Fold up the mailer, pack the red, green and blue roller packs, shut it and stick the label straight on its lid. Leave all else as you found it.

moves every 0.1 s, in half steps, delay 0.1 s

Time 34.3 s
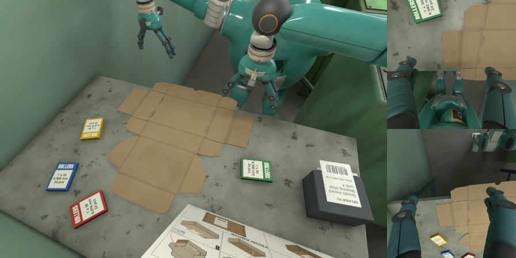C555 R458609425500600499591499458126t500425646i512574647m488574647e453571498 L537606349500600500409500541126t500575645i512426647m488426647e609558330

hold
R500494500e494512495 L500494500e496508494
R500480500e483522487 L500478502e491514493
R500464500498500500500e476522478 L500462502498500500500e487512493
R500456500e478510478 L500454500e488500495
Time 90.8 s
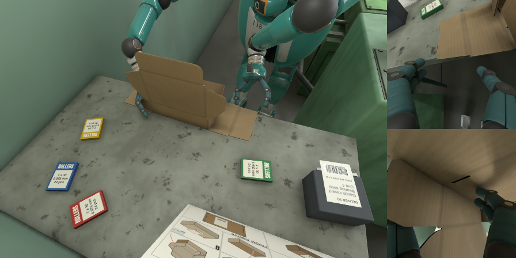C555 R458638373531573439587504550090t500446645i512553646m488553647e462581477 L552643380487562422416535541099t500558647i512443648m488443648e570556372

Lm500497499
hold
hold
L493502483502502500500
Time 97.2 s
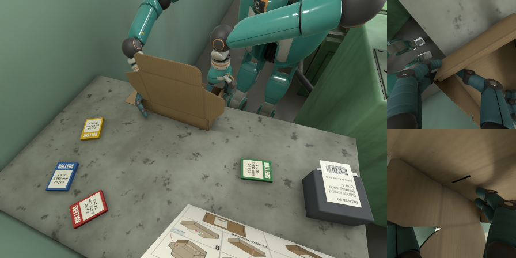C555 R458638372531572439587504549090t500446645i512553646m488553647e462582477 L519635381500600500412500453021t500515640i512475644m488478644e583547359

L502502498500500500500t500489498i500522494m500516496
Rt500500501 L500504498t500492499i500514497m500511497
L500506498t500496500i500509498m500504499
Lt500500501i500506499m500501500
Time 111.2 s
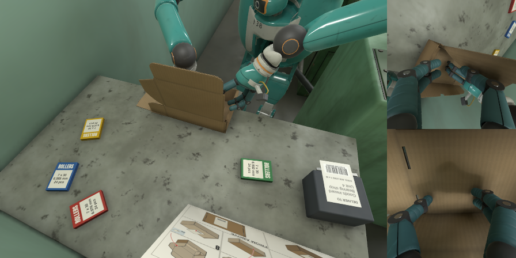C555 R489640371501600499593499464076t500454645i512545646m488550646e474568443 L520613352445583499418445481037t500526645i512472647m488472647e621533345

L481508488t500506501
hold
L496502494
L505500508502500498500t500505501
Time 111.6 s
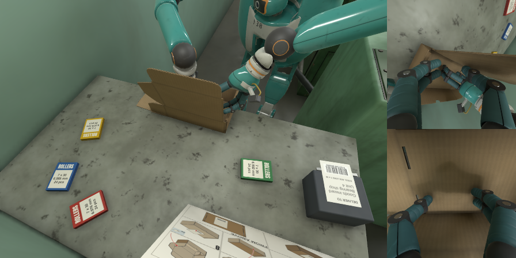C555 R489640371501600499593499464076t500454645i512545646m488550646e474568443 L517614351444583496419445482039t500528646i512472647m488472647e617535346

L521494532504500496500
L533490553503500494500t500504500
L539490559503500492500e514472503
L530494546503502494500t500501500e508478503
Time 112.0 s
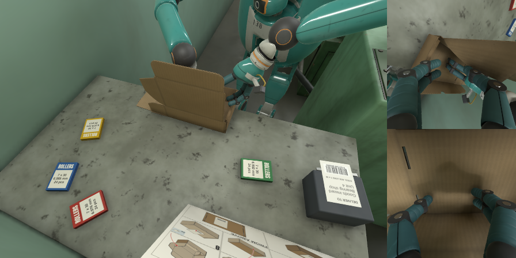C555 R489640371501600499593499464076t500454645i512545646m488550646e474568443 L522612359447585497417447482043t500532646i512472647m488472647e619532346

L514500519
L500502502502500498500t500497500
hold
Lt500497499
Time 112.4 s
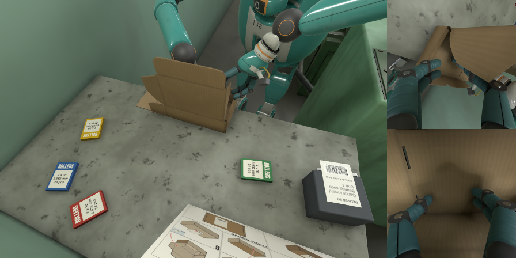C555 R489640371501600499593499464076t500454645i512545646m488550646e474568443 L525611364449586499416450481042t500532646i512472647m488472647e620529346

L498502496
hold
hold
R496530504 L498502498
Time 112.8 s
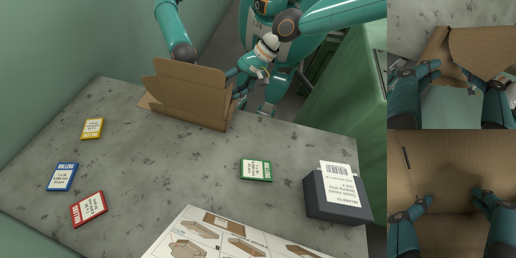C555 R489640371501600499593499464076t500454645i512545646m488550646e474568443 L525611364449586499416450481040t500530645i512472647m488472647e620529346

R496528504 L498500498
Re496516498 L498498498e504504496
R496526504e486522497 Le503510490
Re480528498 L498502498500500500500e505516486
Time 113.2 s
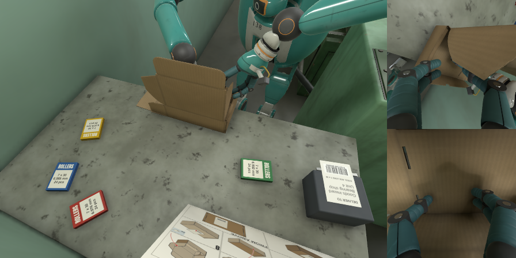C555 R489640371501600499593499464076t500454645i512545646m488550646e474568443 L525611364449586499416450481040t500529645i512472647m488472647e620529346

Re480530498 Le507518485
Re478532498 Le507520487
R494526504e478536496 Le507524487
Re478538496 Le509530487
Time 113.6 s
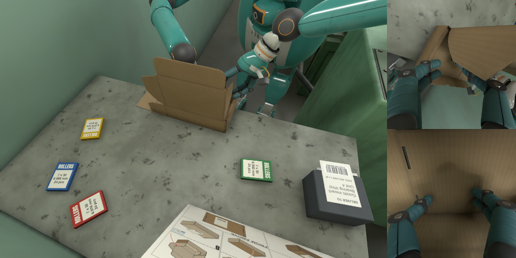C555 R489640371501600499593499464076t500454645i512545646m488550646e469573442 L525611364449586499416449481040t500529645i512472647m488472647e621534343

Re480540496 L498498496e509530489
Re484542495 Le507532491
R495528506e486540497 L498500498e507532493
Re488538497 L498502498e505530494
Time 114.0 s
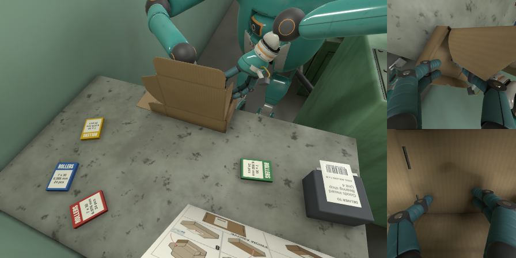C555 R489640371501600499593499464076t500455645i512545646m488550646e464579441 L525611363449586499416449481040t500529645i512472647m488472647e623540341

Re490536495 Le504530496
R497530506e492534495 Le504528498
Re494532497 L498504498e502524498
Re496528496 Le502520498
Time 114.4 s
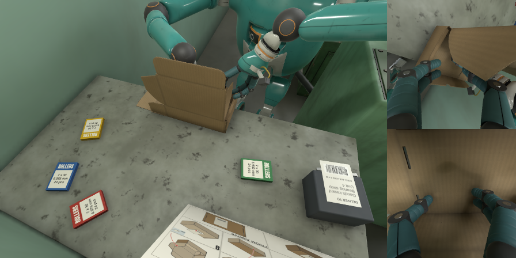C555 R489640371501600498593499464076t500455645i512545646m488551646e461585441 L525611363449586499416449481040t500529645i512472647m488472647e624547340

R497532506 L498504498
Re500522498 L498506498e500512498
hold
hold
